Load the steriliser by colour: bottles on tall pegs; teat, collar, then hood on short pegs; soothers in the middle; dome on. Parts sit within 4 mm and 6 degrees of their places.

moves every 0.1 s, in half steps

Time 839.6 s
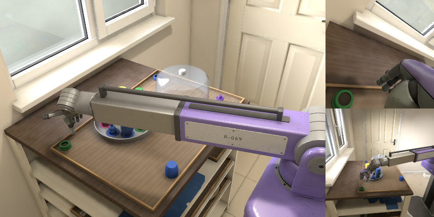C538 R410694473497600502467497594051t515516622i521584623m504580622r487581620l472582606e448643439

R478556465499516501500i500500499
R487540476499512501500i500499500
R497520489i500498500
R500506497
hold
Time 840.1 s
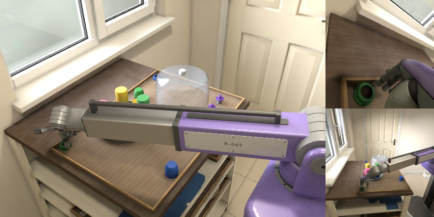C538 R406703468496600502475498597050t515515622i521580623m504580623r487581620l472582606e443651434

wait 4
R503496503
hold
hold
hold
R495498509506500500500
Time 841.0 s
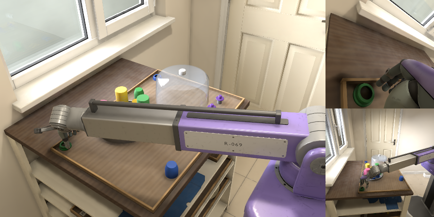C538 R406703468496600502475497597050t515515622i521580623m504580623r487581620l472582606e443651434

R486498520510502498500
R478498532517502497500
R475498537518502495500
R475498535518500495500
R481498529516500498500
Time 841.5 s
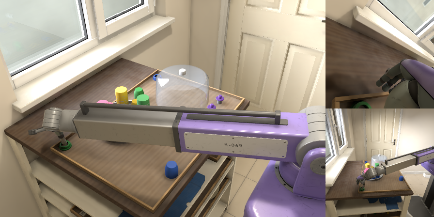C538 R400703476500599515476485596050t515515622i521580623m504580623r487581620l472582606e435654436

R490506516510500498500
R499514507
R503516500
R503512500
R504506498
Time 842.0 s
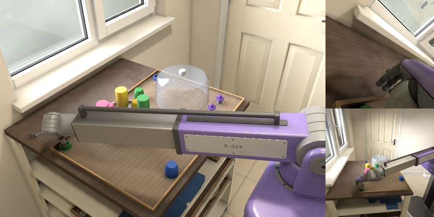C538 R399706477501598518476483595050t515515622i521580623m504580623r487581620l472582606e434657436

R506502500
R513500498
R517498497
R521498495
R522496494
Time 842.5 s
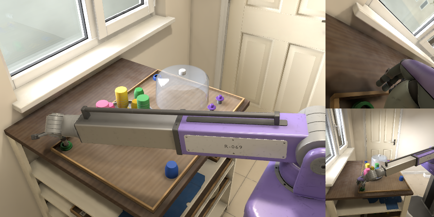C538 R402707477500598518476483595050t515515622i521580623m504580623r487581620l472582606e436658435

R522498494
R521498495
R517498497
R513496498
R503494500
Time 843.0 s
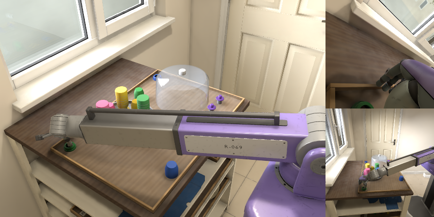C538 R406707476500598518476483595050t515515622i521580623m504580623r487581620l472582606e440658434

R496490502
R496482502
R500474500
R504478493496500502500
R505488486490500504500
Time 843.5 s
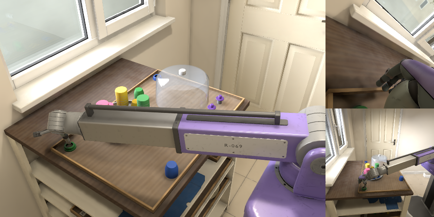C538 R405703475500599516476484596050t515515622i521580623m504580623r487581620l472582606e439655434

R508496477485500505500
R509496473480498506500
R508496474482498505500
R507496479485500505500
R504496487490500502500
